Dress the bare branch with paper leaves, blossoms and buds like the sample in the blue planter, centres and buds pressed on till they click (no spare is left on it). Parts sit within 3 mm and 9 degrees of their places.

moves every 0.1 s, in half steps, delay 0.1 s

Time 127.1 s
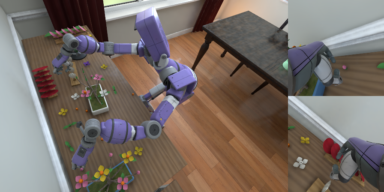C556 R390689413496600496424495435009t517530606i517565608m506543574r490540566e454682474 L446706281498600494539507592012t518472606i517434608m507456574r490460566e530679318

L500558469496474501500
L499546484498480502500
L499524494
hold
hold
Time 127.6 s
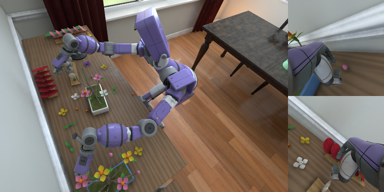C556 R390689413496600496424495435009t517530606i517565608m506543574r490540566e454682474 L446718275498600492522509597012t518472606i517434608m507456574r490460566e525683322

hold
L488516500
L476532497
L478538498
L490534500
L498528500
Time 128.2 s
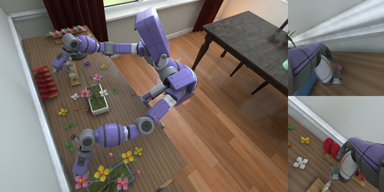C556 R390689413496600496424495435009t517530606i517565608m506543574r490540566e454682474 L442723275498600492522508597012t518472606i517434608m507456574r490460566e521684326

L500520500
L500512500500498500500
hold
hold
Li501503500
